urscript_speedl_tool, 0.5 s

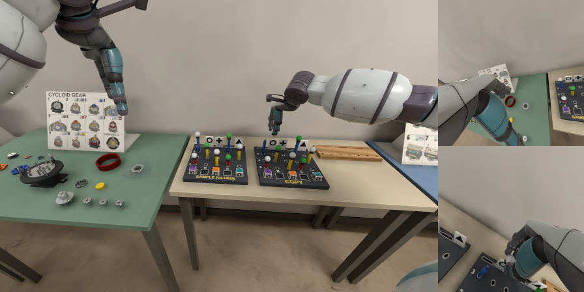R 259 382 705, -1 100 1, 7 -1 100, 16, tips 21 38 153, 34 74 155, 9 75 154. L -249 142 419, 0 100 -1, 50 0 -86, 119, tips 22 14 152, 30 -130 154, 6 -130 154. Base. Camera 1349, 0 56 83, 100 0 0

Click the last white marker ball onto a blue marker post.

speedl(in_tool([0.068, -0.051, 0.008, 0.00, 0.00, 0.00]), a=5) # right
rq_move(253) # right
set_thumb([0.000, 0.000, 0.000]) # right
set_index([0.000, 0.000, 0.000]) # right
set_middle([0.000, 0.000, 0.000]) # right
speedl(in_tool([0.000, 0.000, 0.000, 0.00, 0.00, 0.00]), a=5) # left
rq_move(0) # left
set_thumb([0.000, 0.000, 0.000]) # left
set_index([0.000, 0.000, 0.000]) # left
set_middle([0.000, 0.000, 0.000]) # left
set_base([0.000, 0.000, 0.000])
